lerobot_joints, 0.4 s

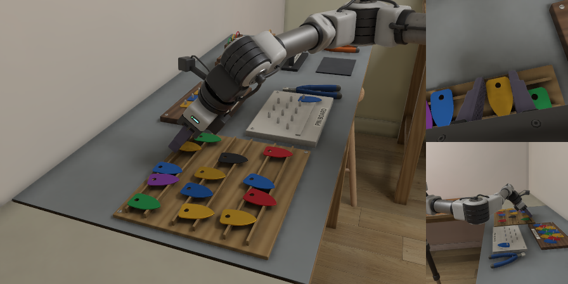R joints 39 87 -89 103 -129 80 74, 868 91 831, 61 -8 -79, -13 -99 1, 34. Torso joints 543. Camera 598 741 1230, 26 -83 -50, -96 -28 -4
{"j1.pos": 38.7, "j2.pos": 86.5, "j3.pos": -89.5, "j4.pos": 102.5, "j5.pos": -129.4, "j6.pos": 79.9, "j7.pos": 73.9, "grip.pos": 31, "t1.pos": 543.0}

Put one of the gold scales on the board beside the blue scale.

{"j1.pos": 40.6, "j2.pos": 87.8, "j3.pos": -87.9, "j4.pos": 104.8, "j5.pos": -127.7, "j6.pos": 81.2, "j7.pos": 73.4, "grip.pos": 27, "t1.pos": 543.0}
